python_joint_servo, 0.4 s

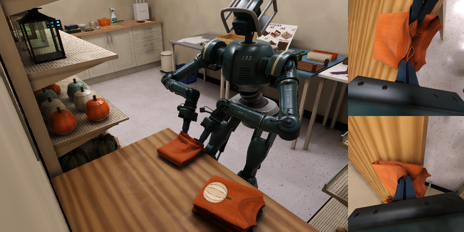R joints 53 37 -77 121 -151 74 163, 448 -55 853, 55 26 -79, -81 -7 -59, 3. L joints 56 35 -82 122 25 -81 -4, 439 57 852, 59 -17 -79, -81 -6 -58, 3. Torso joints 375. Base. Camera 1144 747 1551, -54 -69 -49, -76 64 -6
right.servo_j([0.919, 0.648, -1.341, 2.116, -2.644, 1.284, 2.846])
right.gripper.move(0.003)
left.servo_j([0.973, 0.606, -1.427, 2.138, 0.437, -1.409, -0.064])
left.gripper.move(0.003)
torso.move(0.375)
base.move(0.000, 0.000, 0.000)

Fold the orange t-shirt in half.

right.servo_j([0.941, 0.622, -1.316, 2.013, -2.599, 1.234, 2.783])
right.gripper.move(0.000)
left.servo_j([0.996, 0.589, -1.405, 2.043, 0.476, -1.351, -0.117])
left.gripper.move(0.000)
base.move(-0.027, 0.000, 0.000)
